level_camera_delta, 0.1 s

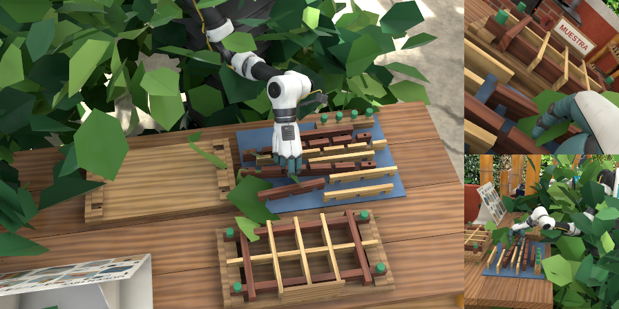R 128 1122 683, 2 98 -17, 7 -18 -98, 24, tips 15 27 124, 23 67 125, 6 66 125, -10 40 59, -22 41 54. Base. Camera 1172, -3 84 54, 100 4 0

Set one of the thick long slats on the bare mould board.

R500500500500500499501t500499500i501499500m500501500r500500504l501499504 B500500500
